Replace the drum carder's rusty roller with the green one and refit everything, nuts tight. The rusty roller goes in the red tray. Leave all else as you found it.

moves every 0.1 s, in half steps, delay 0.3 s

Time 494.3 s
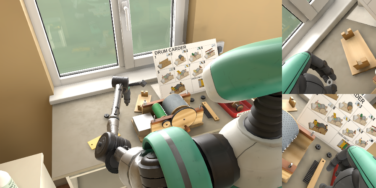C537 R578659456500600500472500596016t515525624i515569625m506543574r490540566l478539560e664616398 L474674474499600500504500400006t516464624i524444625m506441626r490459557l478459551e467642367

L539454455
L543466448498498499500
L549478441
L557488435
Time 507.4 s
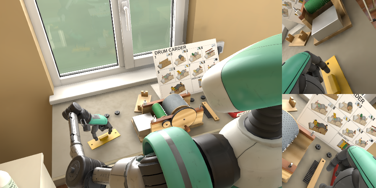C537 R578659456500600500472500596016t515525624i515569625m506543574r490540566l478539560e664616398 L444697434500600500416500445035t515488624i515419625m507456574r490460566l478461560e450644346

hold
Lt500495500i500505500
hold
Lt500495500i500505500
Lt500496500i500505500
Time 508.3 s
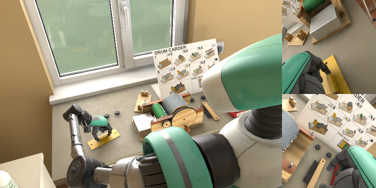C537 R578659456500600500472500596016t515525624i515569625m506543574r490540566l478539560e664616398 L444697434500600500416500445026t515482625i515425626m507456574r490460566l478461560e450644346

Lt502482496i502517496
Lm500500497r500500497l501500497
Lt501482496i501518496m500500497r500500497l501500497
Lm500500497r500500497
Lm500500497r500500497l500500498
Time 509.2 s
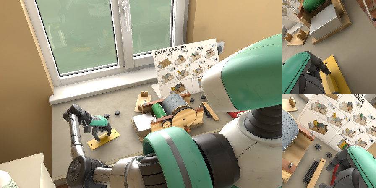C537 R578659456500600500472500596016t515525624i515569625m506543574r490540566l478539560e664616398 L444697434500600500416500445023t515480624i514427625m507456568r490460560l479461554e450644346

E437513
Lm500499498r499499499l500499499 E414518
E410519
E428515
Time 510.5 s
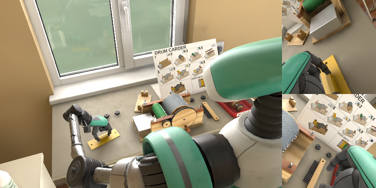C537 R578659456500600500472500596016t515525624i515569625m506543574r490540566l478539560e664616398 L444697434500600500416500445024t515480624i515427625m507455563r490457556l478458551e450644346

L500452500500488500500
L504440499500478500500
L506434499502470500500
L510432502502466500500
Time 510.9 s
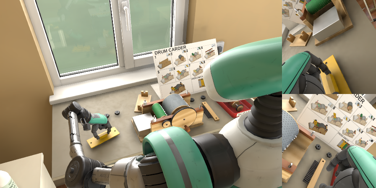C537 R578659456500600500472500596016t515525624i515569625m506543574r490540566l478539560e664616398 L444691434500600500419500442024t515480624i515427625m507455563r490457556l478458551e449643344

L516434504500466500500
L523434508500466500500e484484480
L531440509500466500500
L538444511500466498500
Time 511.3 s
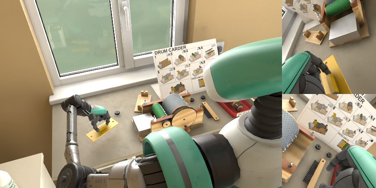C537 R578659456500600500472500596016t515525624i515569625m506543574r490540566l478539560e664616398 L446677434500600500435500424024t515480624i515427625m507455563r490457556l478458551e445641337

L547452511500466498500
L552460514500466500500
L558472516500466500500
L564480517500464500500
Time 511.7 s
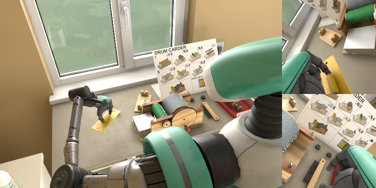C537 R578659456500600500472500596016t515525624i515569625m506543574r490540566l478539560e664616398 L456664437500600500459500409024t515480624i515427625m507455563r490457556l478458551e443639335

L566488518500464500500
L566494518500466500500
L566498516500466500500
L568498516500466500500
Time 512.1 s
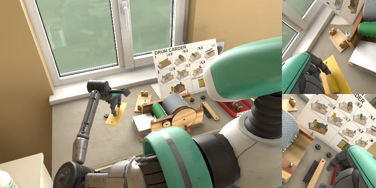C537 R578659456500600500472500596016t515525624i515569625m506543574r490540566l478539560e664616398 L468660440500600500482500402024t515480624i515427625m507455563r490457556l478458551e445641339

L568498518500466500500
L566500518500466500500
L562500515500468500500
L554500513500472502500
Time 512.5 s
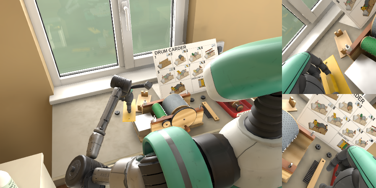C537 R578659456500600500472500596016t515525624i515569625m506543574r490540566l478539560e664616398 L483660444500600499507499400024t515480624i515427625m507455563r490457556l478458551e452644348

L539498509501480502500
L525498506502488500500
L514498503500494500500
hold
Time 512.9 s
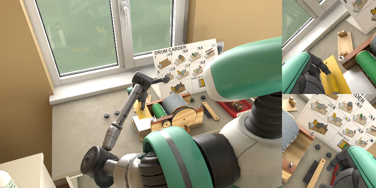C537 R578659456500600500472500596016t515525624i515569625m506543574r490540566l478539560e664616398 L494660447500600500528500404024t515480624i515427625m507455563r490457556l478458551e459646356

hold
L498500500500500500500
hold
hold
hold
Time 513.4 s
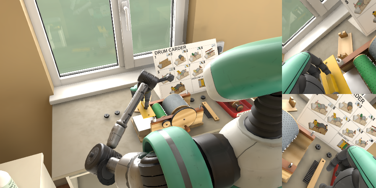C537 R578659456500600500472500596016t515525624i515569625m506543574r490540566l478539560e664616398 L496660447500600500531500405024t515480624i515427625m507455563r490457556l478458551e461646358

L499500498
hold
L500500500
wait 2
L502500500
L506500501
L509502504
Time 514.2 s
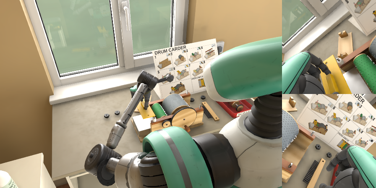C537 R578659456500600500472500596016t515525624i515569625m506543574r490540566l478539560e664616398 L496660447500600500531500405024t515480624i515427625m507455563r490457556l478458551e461646358

L511502505
L511502505
L509502504
L510502502
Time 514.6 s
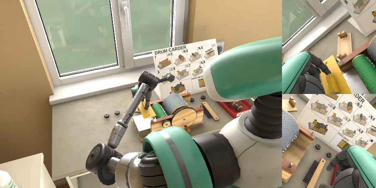C537 R578659456500600500472500596016t515525624i515569625m506543574r490540566l478539560e664616398 L497661448500600500531500405024t515480624i515427625m507455563r490457556l478458551e462646359

L510502502498500501500
L509502504
L509502504
L509502504
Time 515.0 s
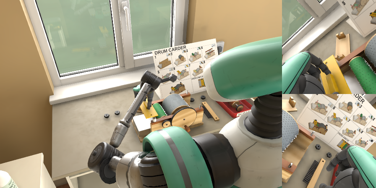C537 R578659456500600500472500596016t515525624i515569625m506543574r490540566l478539560e664616398 L499661449499600499531499405024t515480624i515427625m507455563r490457556l478458551e463646360

L511500505
L509500504
L506502501
L504504501
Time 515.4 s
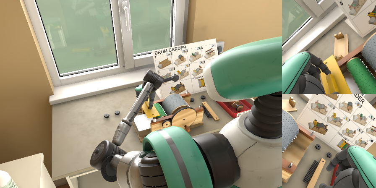C537 R578659456500600500472500596016t515525624i515569625m506543574r490540566l478539560e664616398 L502662450499600499531499405024t515480624i515427625m507455563r490457556l478458551e465646362

L502506500
L500508500
L500508500
L500508500
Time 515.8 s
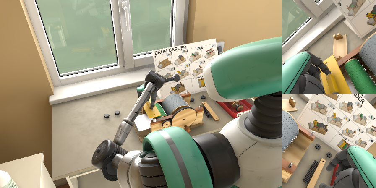C537 R578659456500600500472500596016t515525624i515569625m506543574r490540566l478539560e664616398 L503663450499600499531499405024t515480624i515427625m507455563r490457556l478458551e466647362

L500508500
L500508500
L500508498
L500510498
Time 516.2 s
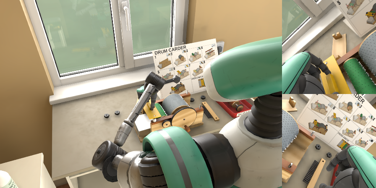C537 R578659456500600500472500596016t515525624i515569625m506543574r490540566l478539560e664616398 L503665450499600499531499405024t515480624i515427625m507455563r490457556l478458551e466647361

L500508500
L498506500
hold
hold
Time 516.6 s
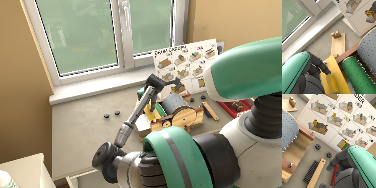C537 R578659456500600500472500596016t515525624i515569625m506543574r490540566l478539560e664616398 L503667450499600499531499405024t515480624i515427625m507455563r490457556l478458551e466648360

L500502500t501486498i501515497
L498500500t500495499i500506499
Lt500501500i500499500
Lt500501500
L500500500t500501500i500498500
Lt500502500i500498500
Lt500505500i500495500m500500501r500500501l500500501
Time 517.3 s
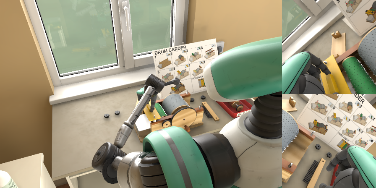C537 R578659456500600500472500596016t515525624i515569625m506543574r490540566l478539560e664616398 L502667450499600499531499405028t515483624i515424625m507455563r490457556l478458551e466648360

Lt500505500i500495500m500501505r500503503l500502504
Lm500502507r500502506l500501503
Lm500501507r500501504l500501504
Lm500500506r500500503l500500503
L502498500r500500502l500500503
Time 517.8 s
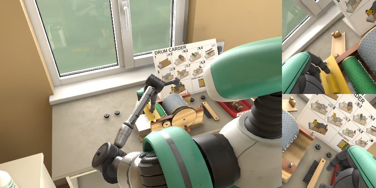C537 R578659456500600500472500596016t515525624i515569625m506543574r490540566l478539560e664616398 L502667450499600499531499405034t515487624i515420625m507457567r490459559l478460554e466648360

Lm500500503r500500502l501500502
L500498500r500500502
Lr500500502l501500501
Lr500500502
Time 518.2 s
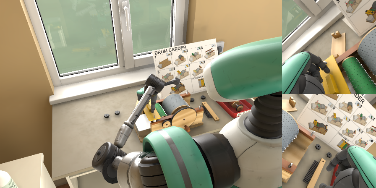C537 R578659456500600500472500596016t515525624i515569625m506543574r490540566l478539560e664616398 L503667450499600499531499405035t515488624i515419625m507457574r490459563l478460557e466648361

Rt500499500i500502500 Ll500501501
Rt499491501i501511502m499501511
Rt499478502i503523502m498510532 Lr500500501
Rt500469499i506528499m498538546 Ll501501501
Rt501473497i506524497m500559536
Ri505514497m502547516
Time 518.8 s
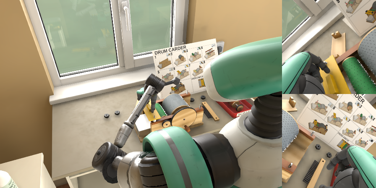C537 R578659456500600500472500596033t515515626i516582627m506544589r490540566l478539560e664616398 L502667450499600499531499405035t515488624i515419625m507457574r490459566l478461559e466648361

Rt500493498m502528502
hold
hold
hold
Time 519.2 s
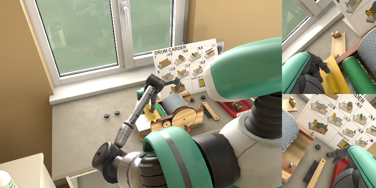C537 R578659456500600500472500596096t515489623i523606624m506602625r490540566l478539560e664616398 L502667450499600499531499405035t515488624i515419625m507457574r490459566l479461560e466648361

R501508502500486500500t500511501i500491501m500493500 L500496500
R503518503500472500500t500516501i500486501m500488500 L500494500
R505524503500466502500t500516501i500486500m500488500 L500490500
R507524504500464502500t500514500i500488500m500488500 L500490498
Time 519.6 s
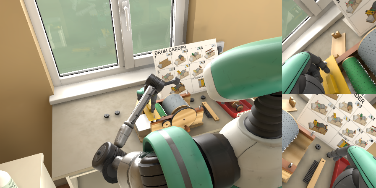C537 R578661456501600500465500594091t515494624i523600625m506602625r490540566l478539560e665616397 L502666450499600499531499405035t515488624i515419625m507457574r490459566l479461560e466648361

R505522503500464500500t500514500i500487500m500488500 L500488498
R505522503500466500500t500513500i500487500m500488500 L500488500
R505522505500466500500t500511500i500488500m500488500 L500488500
R505524505500466500500t500502500i500495500m500488500 L500486500
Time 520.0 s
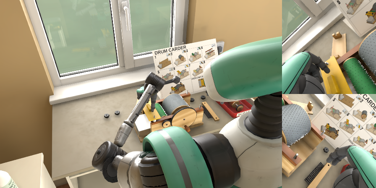C537 R579665457500600500444500583060t515511624i523585625m506588625r490540566l478539560e667615394 L502664450499600499531499405035t515488624i515419625m507457574r490459566l479461560e466647361

R503524503500466502500t500501500i500495500m500495500 L500484500
R503522503500464502500t500502500m500495500 L500484500
R505522503500464500500e497500505 L500482500
R505524503500466500500t500501500m500499500 L500482500e494488507
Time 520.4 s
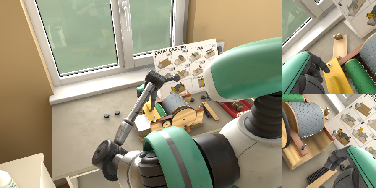C537 R580671458500600500424500566040t515519624i523574625m506574625r490540566l478539560e668616393 L502661450499600499531499405035t515488624i515419625m507457574r490459566l479461560e466646362

R505522505500466500500t500507499i500496499m500496499r500501498l501500499 L500484500
R503522503500464500500t500501500i500499500m500499500r500501500l501500500 L500484500
R503524503500464500500t500508499i500496500m500496499r500500499l500501499 L500486500
R505524503500466500500t500498501i500502501m500502501r500500501l500500501 L500486500
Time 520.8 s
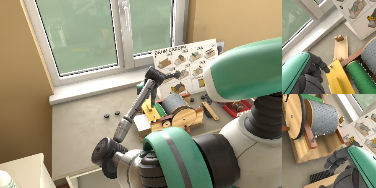C537 R581676459500600500408500540031t515524624i523569625m506570625r490540565l479539559e666617395 L502657450499600499531499405035t515488624i515419625m507457574r490459566l479461560e465644364

R505522503500466500500 L500486500
R503522503500464500500r500500501 L500488500
R503524503500464500500t500498500 L500488498
R505524503500466500500 L500490498
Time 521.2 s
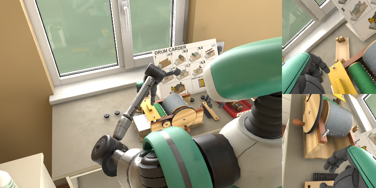C537 R581681460500600500402500518031t515524624i523570626m506571625r490540566l479539560e663620398 L502655450499600499531499405035t515488624i515419625m507457574r490459566l479461560e465643365

R505522503500466500500 L500490500
R503522503500466498500 L500492500
R503522503500466498500 L500494500
R503520503500470500500 L500496500
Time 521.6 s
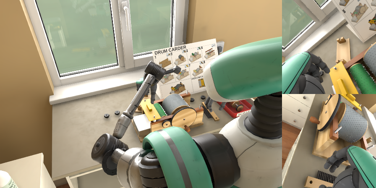C537 R582687461500600500401500488034t515522625i523571626m506571626r490540566l479539560e658624401 L502652450499600499531499405035t515488624i515419625m507457574r490459566l479461560e466642365

R502512500500482500500 L500496500
hold
R500500500500498500500
R500498500
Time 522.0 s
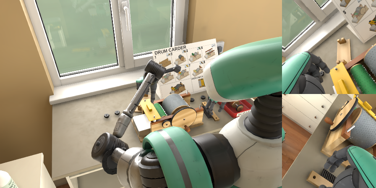C537 R583690461500600500404500471034t515522625i523571626m506571626r490540566l479539560e653627404 L502652450499600499531499405035t515488624i515419625m507457574r490459566l479461560e466642366

hold
hold
R503502497500502500500
R503506495500504498500
R502508492
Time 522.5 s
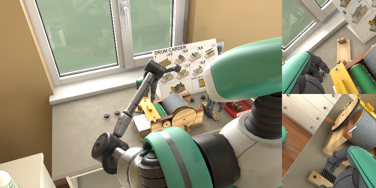C537 R583690461500600500405500470034t515522625i523571626m506571626r490540566l479539560e653627405 L503652450499600499531499405035t515488624i515419625m507457574r490459566l479461560e466642366

R502508492500504500500
R504506493
R504506493500504500500
R502506492
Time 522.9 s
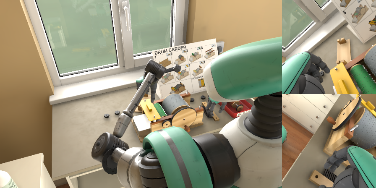C537 R583692460500600500404501472034t515522625i523571626m506571626r490540566l479539560e654627403 L503652450499600499531499405035t515488624i515419625m507457574r490459566l479461560e466642366

R502506492500502500500
R501506494500502500500
R501506496500502500500
R500508498
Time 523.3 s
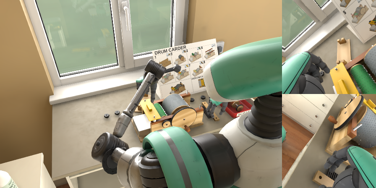C537 R584693458500600500403500474034t515522625i523571626m506571626r490540566l479539560e656627402 L503652450499600499531499405035t515488624i515419625m507457574r490459566l479461560e466642366

R500510498
R500510500e500496502
R500508500
R502508500
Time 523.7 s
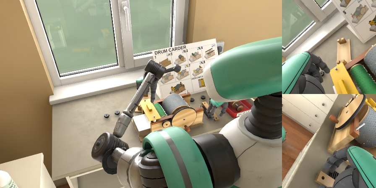C537 R584695458500600500403500475034t515522625i523571626m506571626r490540566l479539560e656628402 L503652450499600499531499405035t515488624i515419625m507457574r490459566l479461560e466642366

R500510500
R500510500
R500510500
R500510500
